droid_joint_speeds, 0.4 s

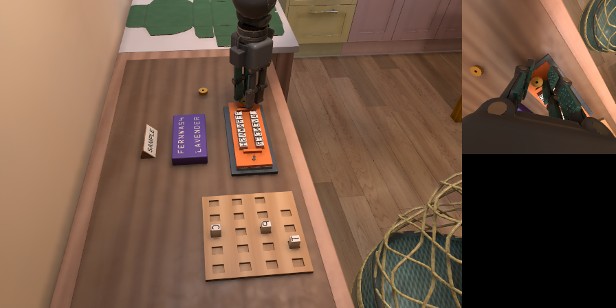R joints 120 32 51 109 -71 -62 16, 700 -101 61, 0 0 -100, -74 67 0, 27. Torso joints 527. Camera 630 606 555, 11 -71 -70, -99 -16 1

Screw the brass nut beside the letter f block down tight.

[-0.15, 0.09, 0.19, -0.06, -0.10, -0.15, -1.92, 0.76, -0.002]
